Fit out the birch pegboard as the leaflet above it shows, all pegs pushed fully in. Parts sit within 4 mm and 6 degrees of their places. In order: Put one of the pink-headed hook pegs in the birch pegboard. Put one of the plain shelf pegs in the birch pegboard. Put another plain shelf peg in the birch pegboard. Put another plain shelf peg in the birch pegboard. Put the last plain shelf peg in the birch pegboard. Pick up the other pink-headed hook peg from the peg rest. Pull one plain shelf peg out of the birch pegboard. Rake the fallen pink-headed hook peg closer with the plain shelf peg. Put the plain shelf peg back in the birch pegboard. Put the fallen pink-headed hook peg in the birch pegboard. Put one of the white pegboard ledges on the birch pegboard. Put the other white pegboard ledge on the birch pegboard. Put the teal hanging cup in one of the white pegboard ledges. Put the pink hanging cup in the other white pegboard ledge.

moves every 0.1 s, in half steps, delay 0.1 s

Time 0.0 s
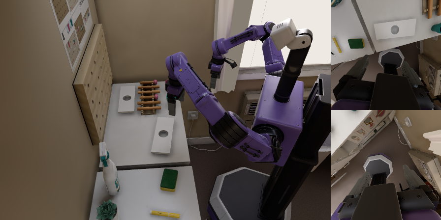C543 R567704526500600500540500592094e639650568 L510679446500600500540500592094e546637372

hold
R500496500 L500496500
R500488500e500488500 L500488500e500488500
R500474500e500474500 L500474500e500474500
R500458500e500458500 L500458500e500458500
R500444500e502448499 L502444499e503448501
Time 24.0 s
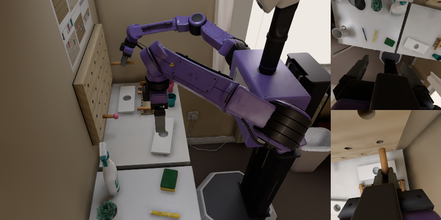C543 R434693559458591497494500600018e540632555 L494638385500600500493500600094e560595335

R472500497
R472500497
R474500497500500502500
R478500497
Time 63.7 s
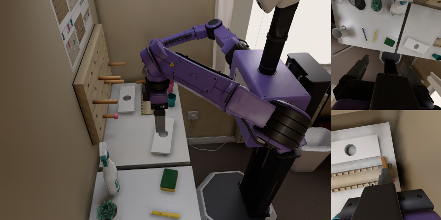C543 R460714575457590509494488599000e564643569 L494638385500600500493500600094e560595335

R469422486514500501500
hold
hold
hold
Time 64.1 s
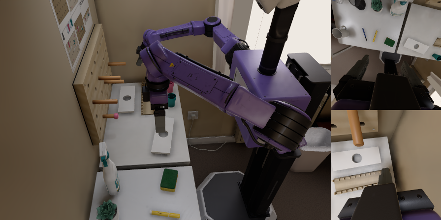C543 R455701572457589516494480598000e562641568 L494638385500600500493500600094e560595335

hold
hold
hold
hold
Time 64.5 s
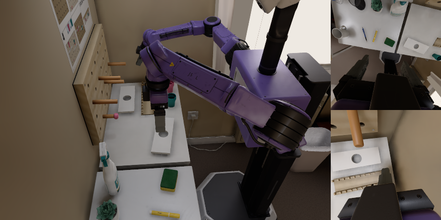C543 R455701573457589516494480598000e562641568 L494638385500600500493500600094e560595335

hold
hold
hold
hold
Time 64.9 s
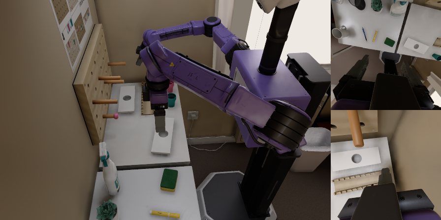C543 R455701573457589516494480598000e562641568 L494638385500600500493500600094e560595335

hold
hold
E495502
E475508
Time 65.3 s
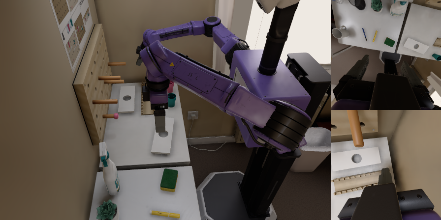C543 R455701573457589516494480598000e562641568 L494638385500600500493500600094e560595335

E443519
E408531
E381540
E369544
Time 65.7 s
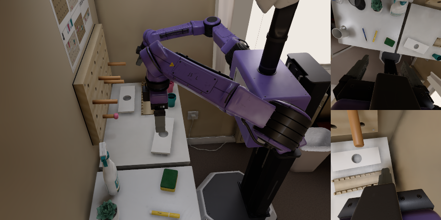C543 R455701573457589516494480598000e562641568 L494638385500600500493500600094e560595335

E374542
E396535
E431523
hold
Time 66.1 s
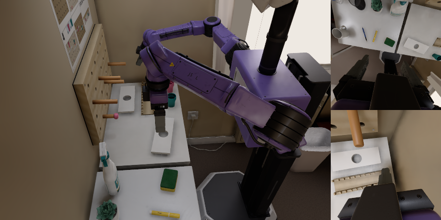C543 R455701573457589516494480598000e562641568 L494638385500600500493500600094e560595335

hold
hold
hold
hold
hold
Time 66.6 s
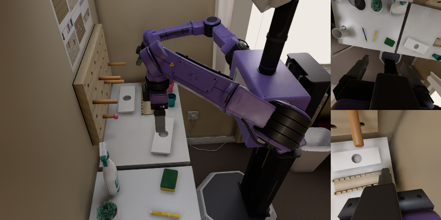C543 R455701573457589516494480598000e562641568 L494638385500600500493500600094e560595335

R499502504504496499500
R497504511507488499500
R494510523514480497500
R493514530518472496500
R488516537524466496500
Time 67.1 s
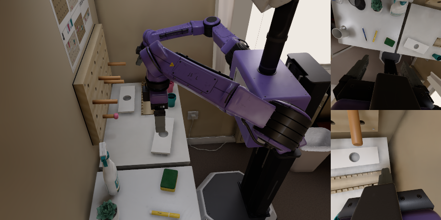C543 R454703575456588517485474595000e561641568 L494638385500600500493500600094e560595335

R488518539526462495500
R487518541527460496500
R488520542527458496500
R488518539527460496500
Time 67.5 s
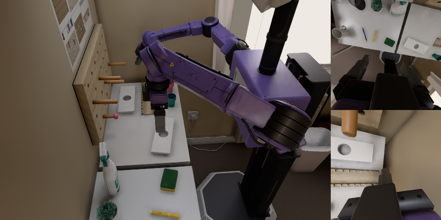C543 R452706581455587520466463586000e559641567 L494638385500600500493500600094e560595335

R490516538524466496500
R491512528518474496500
R494508520514480497500
R497504511
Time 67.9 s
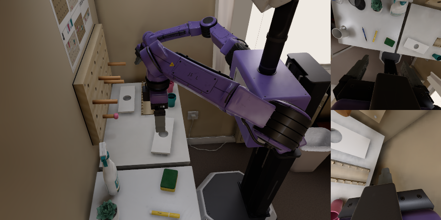C543 R450708587453586522448453572000e557641566 L494638385500600500493500600094e560595335

hold
hold
hold
R509500492
R519500482
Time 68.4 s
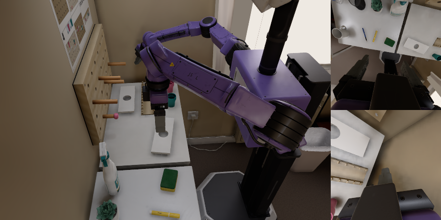C543 R450709588453585523446452570000e557641566 L494638385500600500493500600094e560595335

R532498469
R537498461
R536498462
R529498469
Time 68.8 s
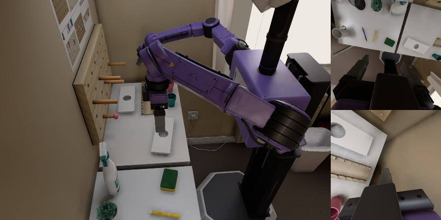C543 R454708584453585523447452570000e562643568 L494638385500600500493500600094e560595335

R517498480
hold
hold
hold
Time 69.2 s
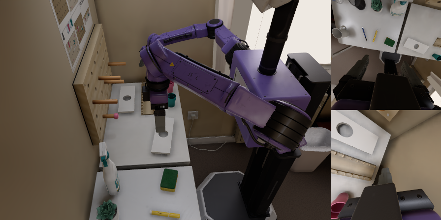C543 R458708580453585523447452570000e566645569 L494638385500600500493500600094e560595335

hold
R499502496499500501500
R493504482493500504500
R484510460486502508500
R474514436477504511500
R466518410467506515500
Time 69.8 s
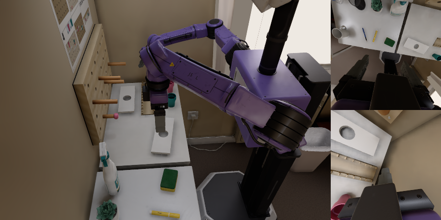C543 R457709578451585520448453571000e566645569 L494638385500600500493500600094e560595335

R460518388457510516500
R462522369447514518500e468476487
R465522355438518519500e463474485
R469520348428524517500e461470483
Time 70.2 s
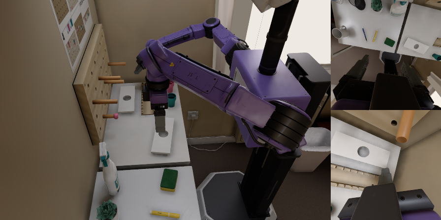C543 R451712561444583505456465583000e561642568 L494638385500600500493500600094e560595335

R477516347422530515500e458470480
R484514354415536510500e456462475
R490510367411542506500e457460473
R496506387407548504500
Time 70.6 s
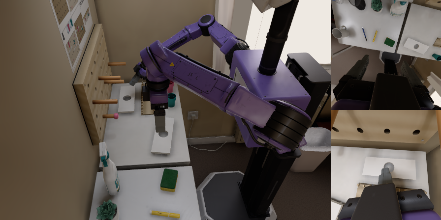C543 R446716533435573478475506597000e552635563 L494638385500600500493500600094e560595335

R500500414407556502500
R502496442408562500500e459456464
R503490475411566500500e461452460
R503486509414570503500e464456460
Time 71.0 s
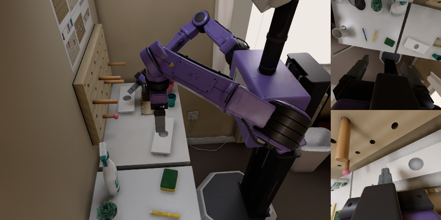C543 R445716520426559467500549587000e546629559 L494638385500600500493500600094e560595335

R504480538418572507500e467456457
R505472565423572510500e468456456
R507462588430572517500e471456453
R513454605437570522500e475458454
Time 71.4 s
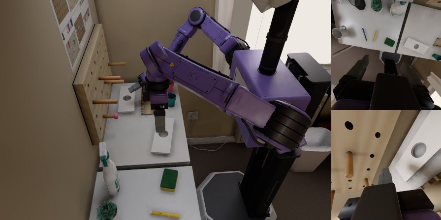C543 R446713524412542476526583548000e541622552 L494638385500600500493500600094e560595335

R518446613445566526500e478460454
R523440618453560529500e481464457
R527436613461554532500e484468460
R528436604468548534500e486474466
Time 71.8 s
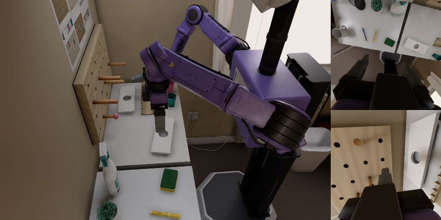C543 R449705541403525500525597507000e537615545 L494638385500600500493500600094e560595335

R529438589474540531500e489478469
R527446574481532527500e492482474
R522458557487524521500e493486482
R515470538493516515500e496490487
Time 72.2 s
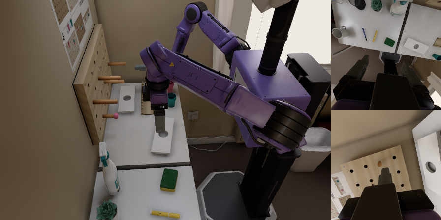C543 R454694558403509522505599485000e535610539 L494638385500600500493500600094e560595335

R508482520496510510500e496498493
hold
R501498501
hold
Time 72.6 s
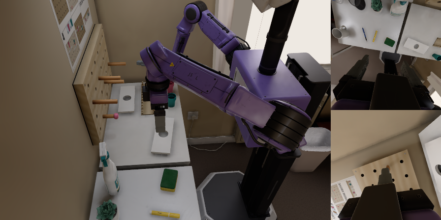C543 R456691562404504528499598482000e535610538 L494638385500600500493500600094e560595335

hold
R489500500500498500500
R479500498
R469500497500496500500
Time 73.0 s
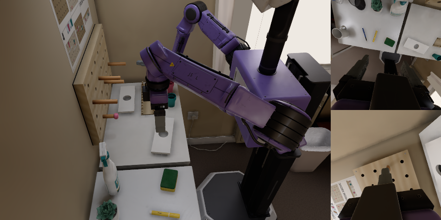C543 R455691562404504527499598482000e535610538 L494638385500600500493500600094e560595335

R466500497500496500539
R466500497
R467500498
R467500498500498500500
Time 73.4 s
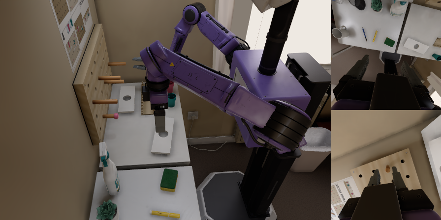C543 R449691562403504526499598482039e533612538 L494638385500600500493500600094e560595335

R468500495500496500500
R466500497
R466500497
R466500497500498500500
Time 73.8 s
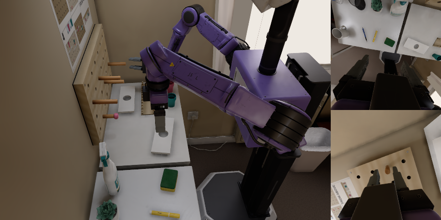C543 R444692561403503524499598482039e532613538 L494638385500600500493500600094e560595335

R467500498
R468500495
R469500497
R469498497
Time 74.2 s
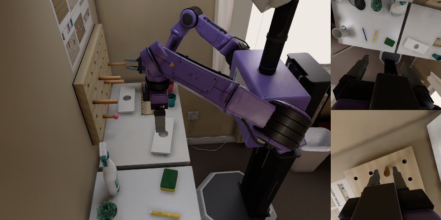C543 R437692561403503523499598482039e530616537 L494638385500600500493500600094e560595335

R472500497
R479500498
hold
hold
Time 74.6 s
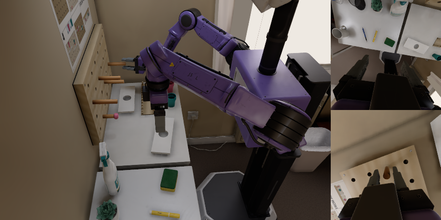C543 R434692561403503523499598483039e529617537 L494638385500600500493500600094e560595335

hold
hold
R501500499500500500461
hold
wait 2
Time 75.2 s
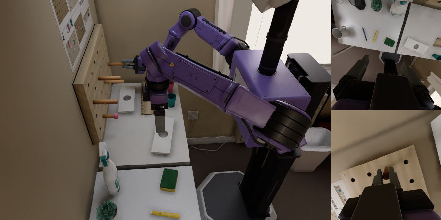C543 R434692561403503523499598482018e529618537 L494638385500600500493500600094e560595335

R507500502
R517500503
R528500503
R534500503
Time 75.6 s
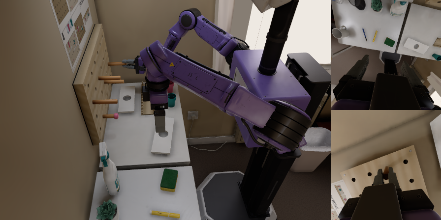C543 R435692561403503523499598482018e529617537 L494638385500600500493500600094e560595335

R537500503
R540500503
R544500505
R549500505
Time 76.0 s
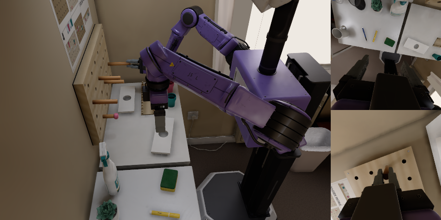C543 R441692561403503523499598482018e531615538 L494638385500600500493500600094e560595335

R552500505
R547500505
R534500503
R518500502
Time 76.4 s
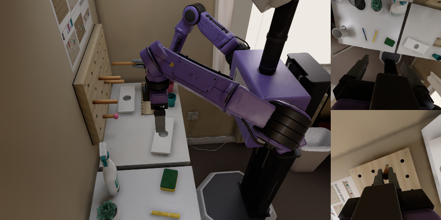C543 R450692562403504523499598482018e534613539 L494638385500600500493500600094e560595335

hold
hold
hold
B499500500
B491500500
